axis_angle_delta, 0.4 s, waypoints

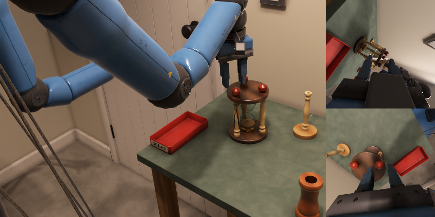R 589 -36 199, 1 0 -100, -92 39 -1, 38. L 565 132 160, 66 -71 -27, 37 -1 93, 45. Base. Camera -96 -718 718, 46 72 -52, 79 -60 -12

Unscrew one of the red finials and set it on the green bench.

right position: 0.3 0.3 -0.1; rotation: -0.05 0.09 -0.99 3.4
left position: 2.4 -7.5 -1.3; rotation: -0.14 -0.76 -0.63 26.1; gripper: 4.6
base: 0.0 0.0 0.0
